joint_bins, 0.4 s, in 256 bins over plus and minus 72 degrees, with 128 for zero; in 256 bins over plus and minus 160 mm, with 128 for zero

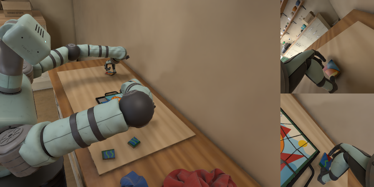R joints 128 51 -108 103 88 -66 105, 607 -70 60, 1 0 -100, 100 5 1, 27, tips 13 13 91, 13 67 91, 5 37 53. L joints 98 59 -82 48 118 -133 171, 642 463 29, 0 0 -100, 41 -91 0, 34, tips 13 -7 92, 13 -71 93, 6 -36 62. Torso joints 124. Base. Camera 190 -632 627, 47 70 -54, 86 -50 10

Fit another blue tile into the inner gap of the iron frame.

137 112 130 138 132 118 154 36 128 128 128 128 128 128 128 128 128 128 128 128 128 128 128 128 107 128 128 128 128 128 128 128 128 128 128 128 128 128
